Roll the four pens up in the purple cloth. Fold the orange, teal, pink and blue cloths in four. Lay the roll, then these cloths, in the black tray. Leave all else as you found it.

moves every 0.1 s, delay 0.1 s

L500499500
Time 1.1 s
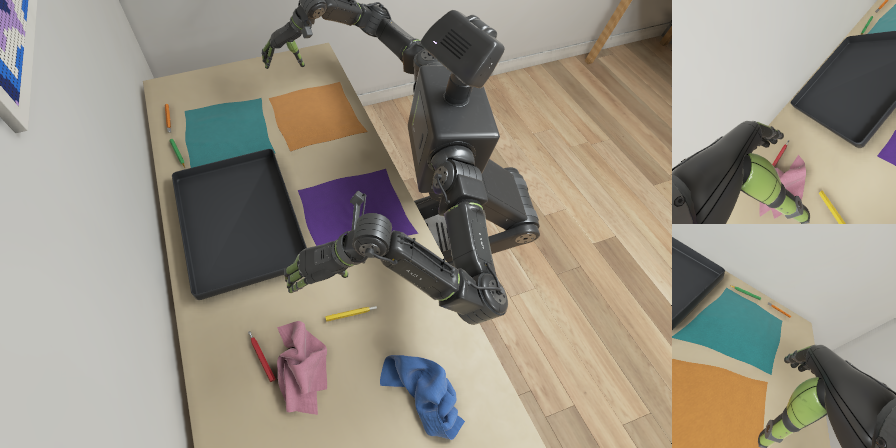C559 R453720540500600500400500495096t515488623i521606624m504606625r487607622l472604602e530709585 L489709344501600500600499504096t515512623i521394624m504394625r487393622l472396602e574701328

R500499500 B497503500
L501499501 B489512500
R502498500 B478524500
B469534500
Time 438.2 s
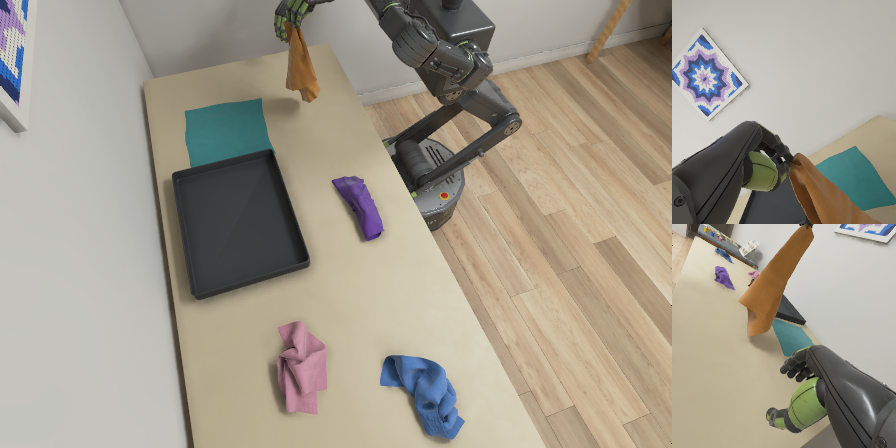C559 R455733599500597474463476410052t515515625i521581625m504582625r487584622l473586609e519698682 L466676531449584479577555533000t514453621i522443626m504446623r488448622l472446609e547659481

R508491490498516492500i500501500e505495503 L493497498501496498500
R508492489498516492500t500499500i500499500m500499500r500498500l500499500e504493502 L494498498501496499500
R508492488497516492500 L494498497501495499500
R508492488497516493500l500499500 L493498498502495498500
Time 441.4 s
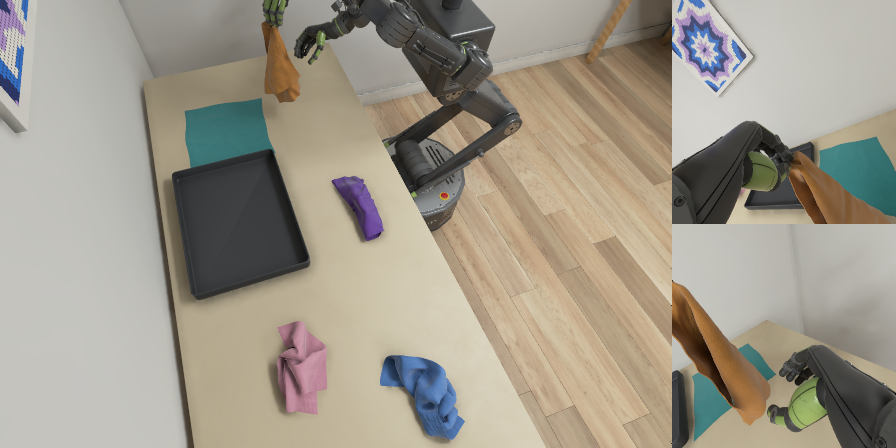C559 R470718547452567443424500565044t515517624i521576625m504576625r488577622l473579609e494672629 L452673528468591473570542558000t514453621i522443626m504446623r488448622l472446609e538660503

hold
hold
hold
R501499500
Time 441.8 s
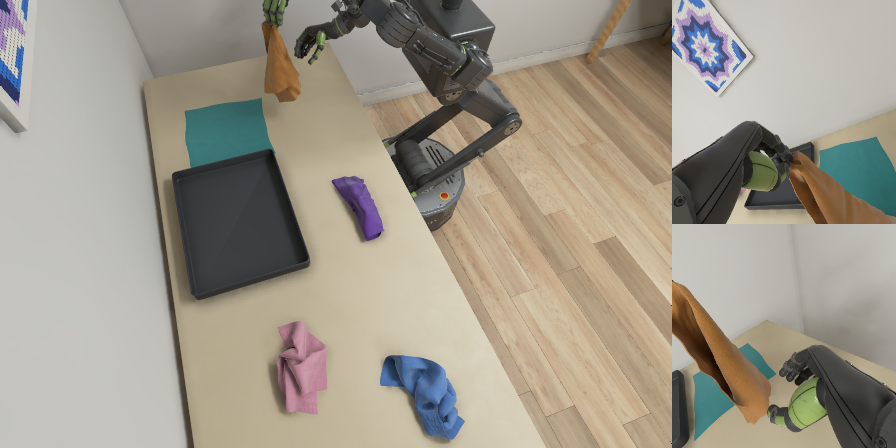C559 R470718547452567443424500564044t515517624i521576625m504576625r488577622l473579609e494672629 L452673528467591473570542558000t514453621i522443626m504446623r488448622l472446609e538660503

hold
hold
hold
hold
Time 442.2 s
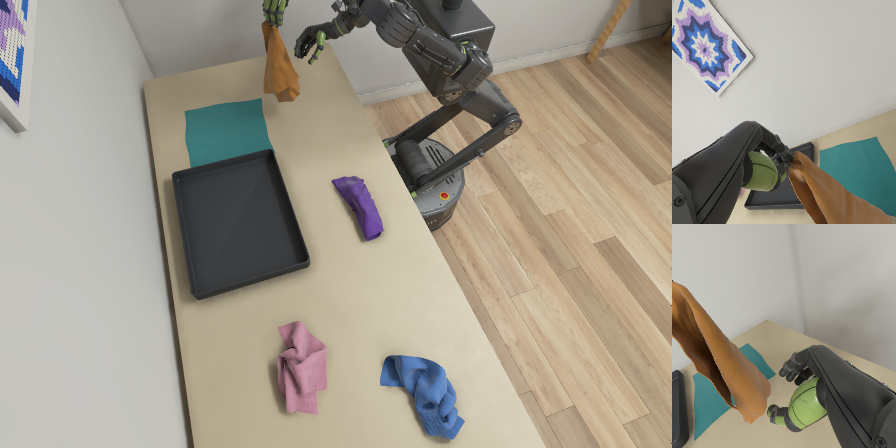C559 R470718547452567443423500564044t515517624i521576625m504576625r488577622l473579609e494672629 L452673528467591473570542558000t514453621i522443626m504446623r488448622l472446609e538660502

hold
hold
hold
hold
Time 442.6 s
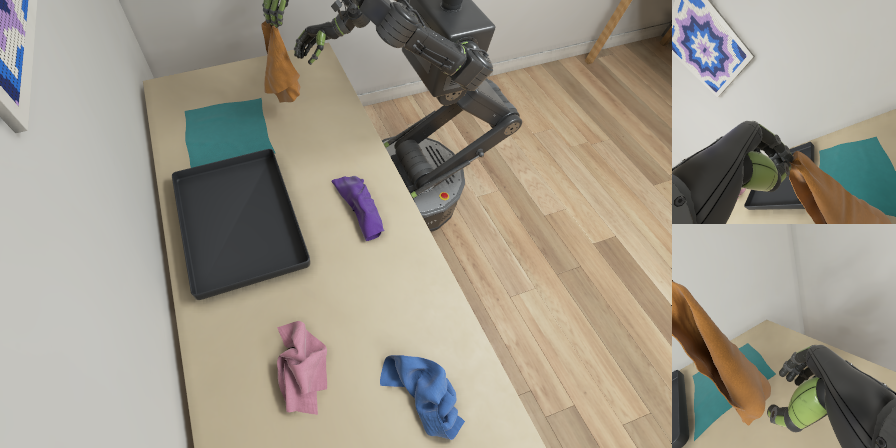C559 R470718547452567443424500564044t515517624i521576625m504576625r488577622l473579609e494672629 L452673528467591473570542558000t514453621i522443626m504446623r488448622l472446609e538660502

hold
hold
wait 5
R502499496t500501500i500499500m500499500r500499500l500499500
R503500493501499501500r500497500l500497500
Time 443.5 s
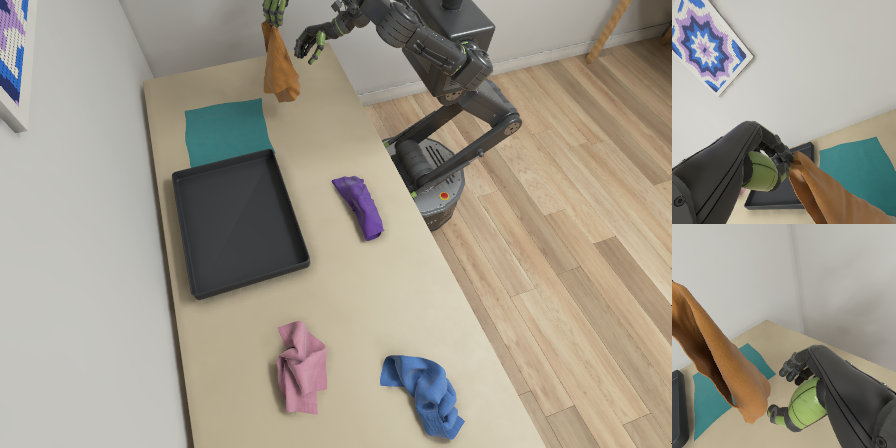C559 R470718547452567443424500564044t515517624i521576625m504576625r488577622l473579609e494672629 L452673528467591473570542558000t514453621i522443626m504446623r488448622l472446609e538660502

R503501490t500506499i500497499m500498499
R503502488501498501500t500504500i500496500m500496500r500496500l500496500
R504502486501497502500t500505500i500497500m500498500r500498500
R505502486501497502500i500497500m500497500r500497500l500497500
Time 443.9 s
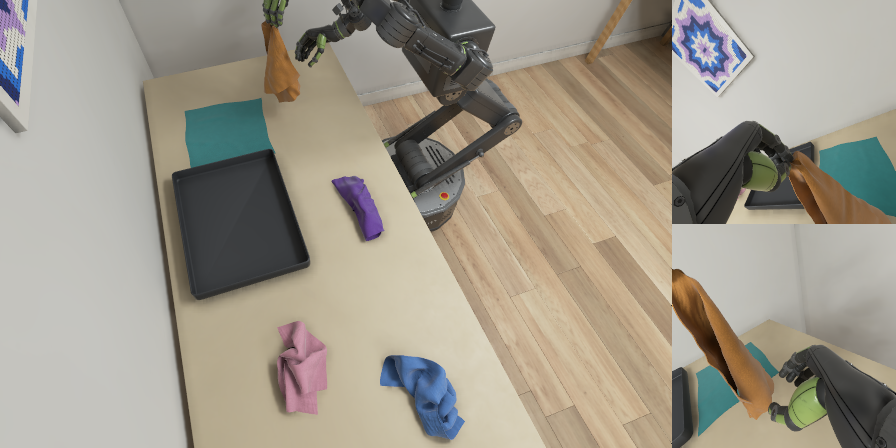C559 R471719542453567443422498562036t515522624i521573625m504573625r488573622l473575609e493673624 L452673528467591473570542558000t514453621i522443626m504446623r488448622l472446609e538660503

R504501486501498502500t500503500m500499500l500498500
R504501486501498501500t500509498i500495499m500497499r500496500l500497500
R504502486501498501500t500502500i500499500m500499500
R504501487501498502500t500506499i500497500m500498500l500497500
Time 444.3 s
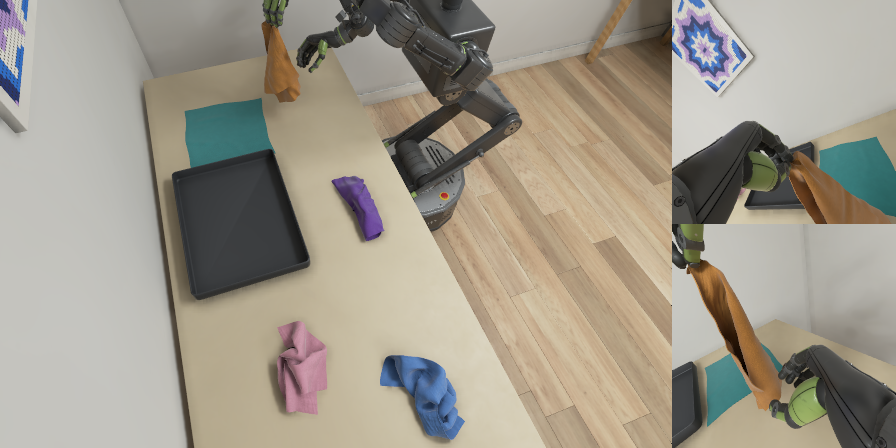C559 R472720537453567442420496560030t516526624i521570625m504572625r488571622l473573609e493673619 L452673528467591473570542558000t514453621i522443626m504446623r488448622l472446609e538660503

R503501489501498502500t500498501i500501501m500501501r500499500
R503501493t500507499i500496500m500498500
R502500496t500499500i501500500m500499500
Rt500507498i500496499m500497499
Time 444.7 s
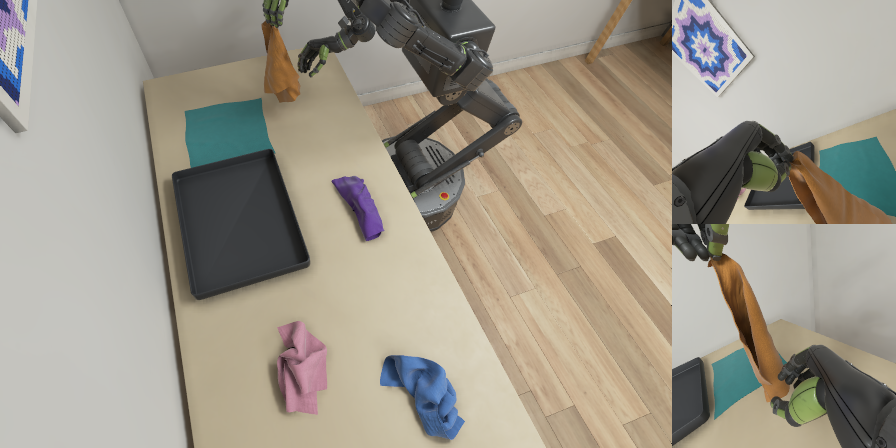C559 R473721532453567442419493558025t515529624i521568625m504571625r488568622l473570609e492674615 L452673528467591473570542558000t514453621i522443626m504446623r488448622l472446609e538660503

Rt499495501i500501500m500498500
hold
Ri500501501
hold
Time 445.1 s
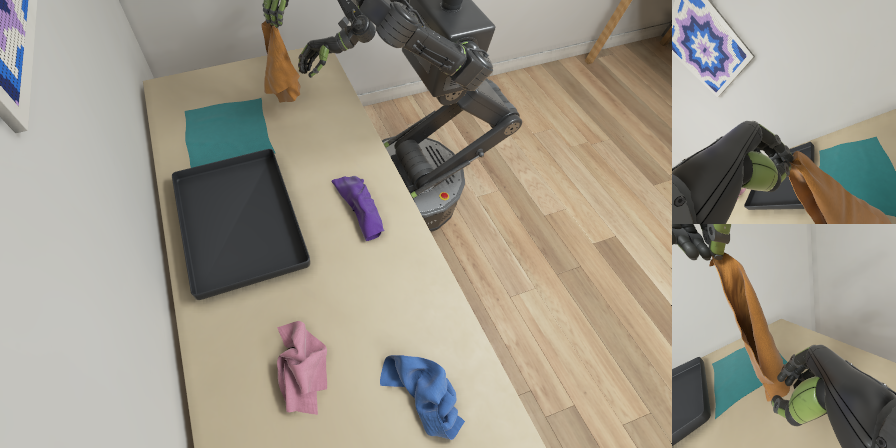C559 R473721532453567442419493558025t515528624i521567625m504568625r488568622l473570609e492674614 L452673528467591473570542558000t514453621i522443626m504446623r488448622l472446609e538660502

hold
hold
R500499499
R499500499
R498500498
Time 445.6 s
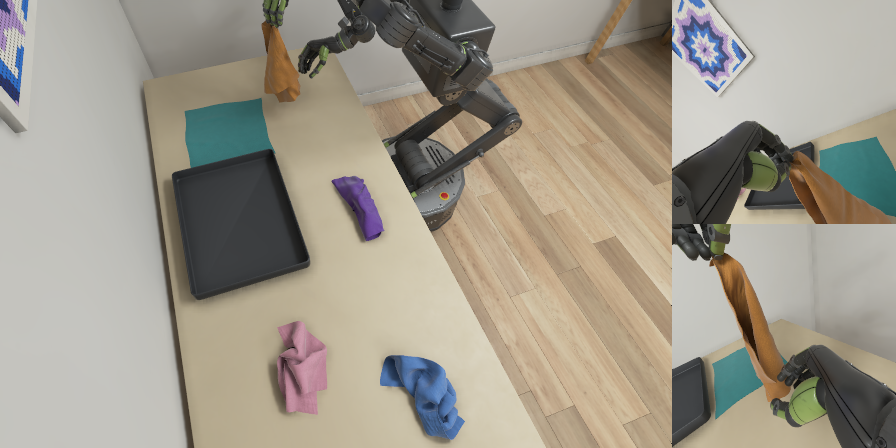C559 R472721532453567442419493558026t514527624i521567626m504568625r488568622l473570609e492674614 L452673528467591473570542558000t514453621i522443626m504446623r488448622l472446609e538660502

R496500497
R496500496
R496501495e501498497
R496501495e501498497
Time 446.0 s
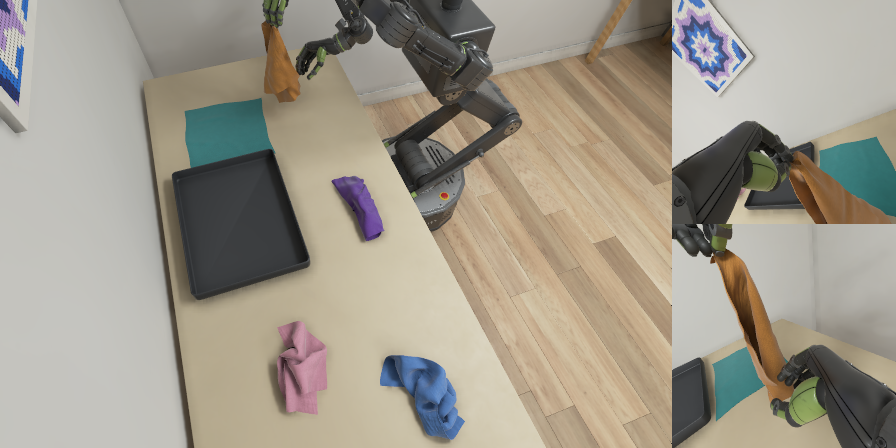C559 R470722530453567442419494558026t514527624i521567626m504568625r488568622l473570609e492674613 L452673528467591473570542558000t514453621i522443626m504446623r488448622l472446609e538660502

R497500496
R497500496
R496500496
R496500496
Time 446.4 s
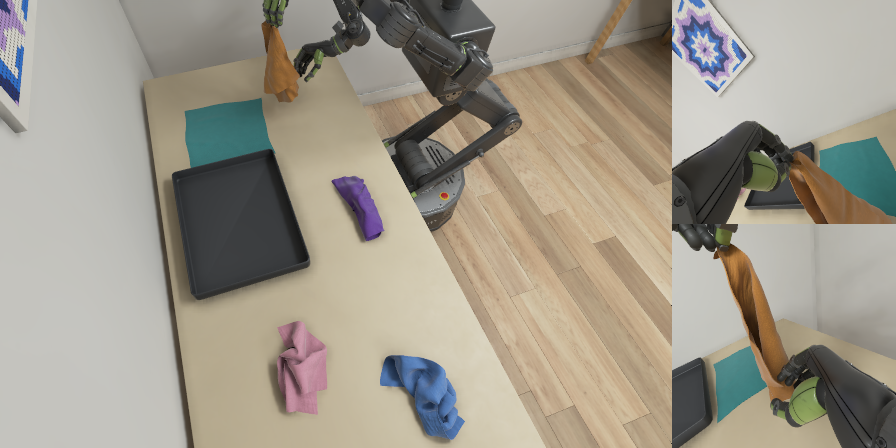C559 R468722529453567442419493558026t514527624i521567626m504568625r488568622l473570609e492674612 L452673528467591473570542558000t514453621i522443626m504446623r488448622l472446609e538660502

R497500496e496509499
R498500497e495512499
R498500498t501503500i500497500m500497500r500497500l500497500e496510500 L501499499
R498500500t501506499i500496499m500499500r500493500l500494500e498506501
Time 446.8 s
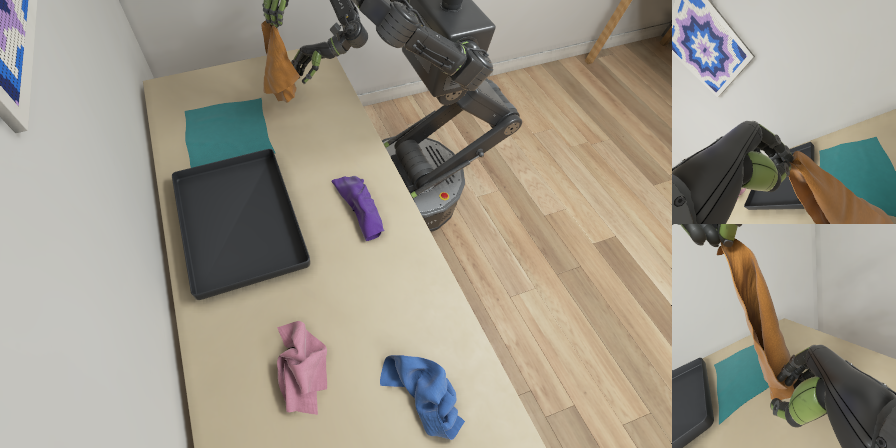C559 R467722527453567442419493558026t514527624i521567626m504568625r488568622l473570609e491677612 L452673528467591473570542558000t514453621i522443626m504446623r488448622l472446609e538660502

R499499501t500505500i500495500m500496500r500495500l500496500
R499498502t500499500i500499500m499500500r500495500l500495500
R498498502t500504499i500497499m500499499r500497500l500496500
R498499502t500503500i500496500m500496500r500497500
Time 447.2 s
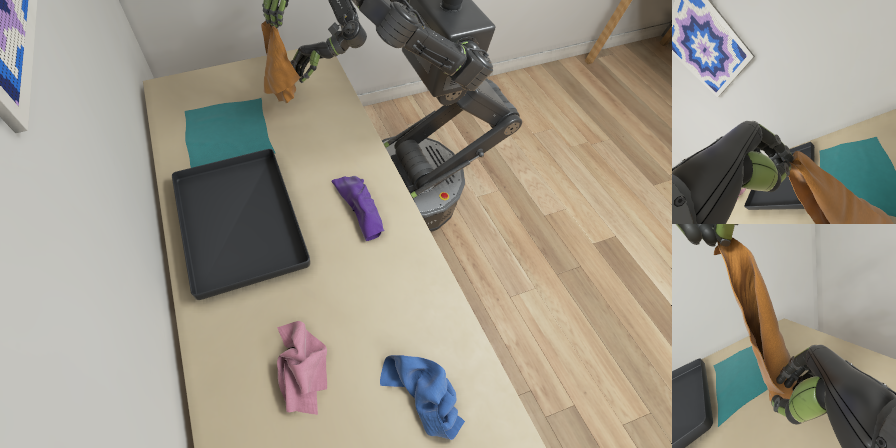C559 R465722528453567442419494558019t515530624i521563625m504565625r488562622l473564609e491679613 L452673528467591473570542558000t514453621i522443626m504446623r488448622l472446609e538660502

R498499501i500496500r500495500l500495500
R498499502t500502501i500497501r500495500l500495500
R498498502t500503500i500495500m500495500r500495500l500495500
Rt500504500i500495500m500495500r500495500l500495500
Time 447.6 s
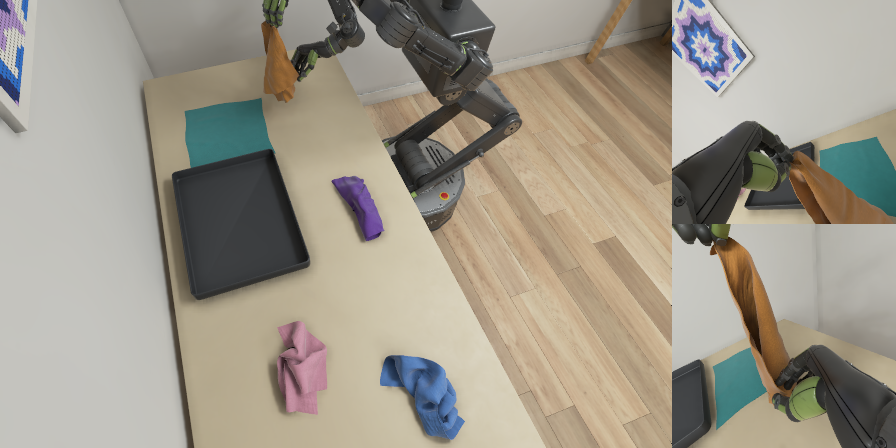C559 R464722529453567442419493558010t515534624i521559626m504561625r488556622l473558609e490679614 L452673528467591473570542558000t514453621i522443626m504446623r488448622l472446609e538660502

Rt500505500i500494500m500495500r500495500l500495500
R501499500i500494500m500495500r500494500l500494500
Rt500504500i500494499m500495500r500494500l500495500
Rt500505500i500493498m500495500
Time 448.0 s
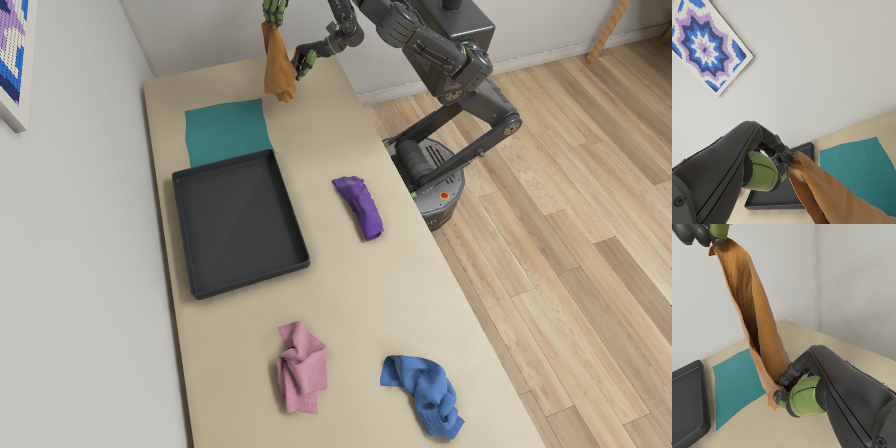C559 R464722529453567442419493558000t515538625i521552626m504554625r488549622l472551610e490679614 L452673528467591473570542558000t514453621i522443626m504446623r488448622l472446609e538660502

Rt500507500m500495500
Rm500495500
Rt501508497i499495498m500499499
Rt502516494i499490496m500496498
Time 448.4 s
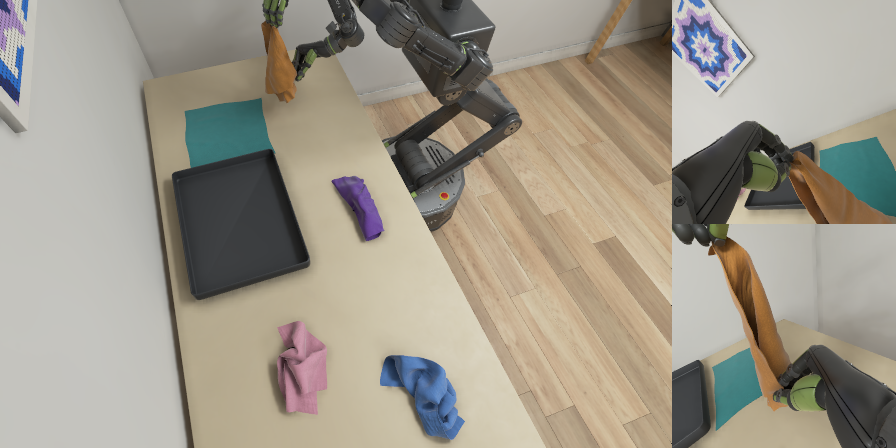C559 R464722529453567442419493558000t515539626i522552626m504550626r488547622l472549609e490679614 L452673528467591473570542558000t514453621i522443626m504446623r488448622l472446609e538660502

Rt502523491i498486495m500495497
Rt503525490i498485494m501494497
hold
hold
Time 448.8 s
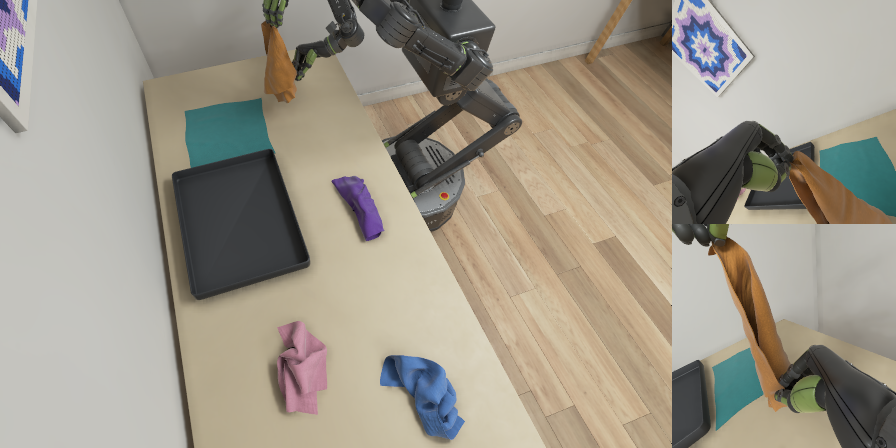C559 R464722529453567442419493558000t513541625i519552626m504550625r488547622l472549609e490679614 L452673528467591473570542558000t514453621i522443626m504446623r488448622l472446609e538660502

hold
hold
hold
hold
hold
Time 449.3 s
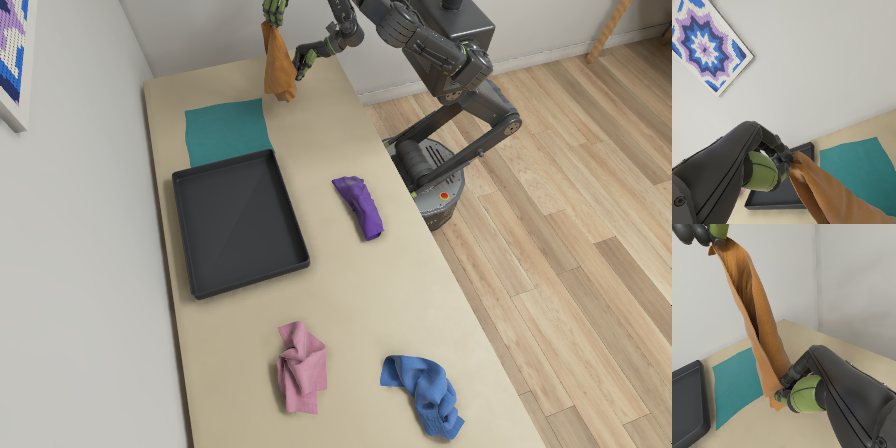C559 R464722529453567442419493558000t513541625i518552626m505550625r488547622l472549609e490679614 L452673528467591473570542558000t514453621i522443626m504446623r488448622l472446609e538660502

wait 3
R504497501501499500500 L501500499501500500500
R507496503 L500501497
R511494505501498500500 L500503495502500499500
R514493506501497499500 L500504493502501499500
R515492506501496499500 L499505493503501499500
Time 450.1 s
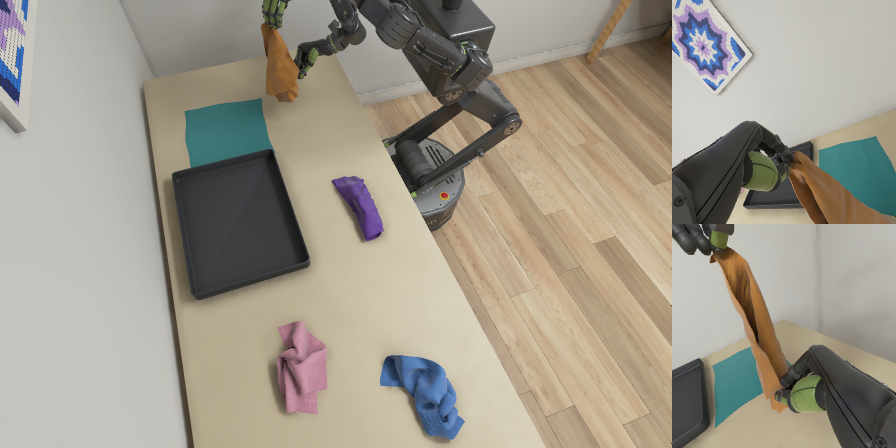C559 R467721531455568442417493556000t513541625i518552626m505550625r488547622l472549609e491678617 L451675526468592475570540559000t514453621i522443626m504446623r488448622l472446609e538661500

R514492507502496500500 L499505493
R513491507502495500500e503491511 L499505492503500499500e501501494
R512490508502494499500 L500505491503500499500
R509488508503492499500 L501505489503501499500
